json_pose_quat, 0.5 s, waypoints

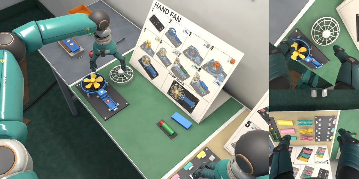R 423 -118 214, 0 0 -100, 0 100 0, 126, tips 0 -75 146, 12 74 147, -12 74 147. L 533 496 80, 1 -1 -100, 68 -73 1, 108, tips 0 63 146, 12 -62 147, -12 -63 147. Base. Camera 190 -123 814, 37 49 -79, 76 -65 -5
{"right": {"position": [0.423, -0.118, 0.214], "rotation": [0.000, 0.000, 1.000, 0.000], "gripper": 0.126, "thumb": [0.000, -0.075, 0.146], "index": [0.012, 0.074, 0.147], "middle": [-0.012, 0.074, 0.147]}, "left": {"position": [0.533, 0.496, 0.080], "rotation": [0.005, 0.930, 0.368, 0.003], "gripper": 0.108, "thumb": [0.000, 0.063, 0.146], "index": [0.012, -0.062, 0.147], "middle": [-0.012, -0.063, 0.147]}, "base": [0.000, 0.000, 0.000]}

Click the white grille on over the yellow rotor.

{"left": {"position": [0.581, 0.486, 0.058], "rotation": [-0.002, 0.945, 0.326, 0.002], "gripper": 0.114, "thumb": [0.000, 0.067, 0.145], "index": [0.012, -0.065, 0.147], "middle": [-0.012, -0.065, 0.147]}}
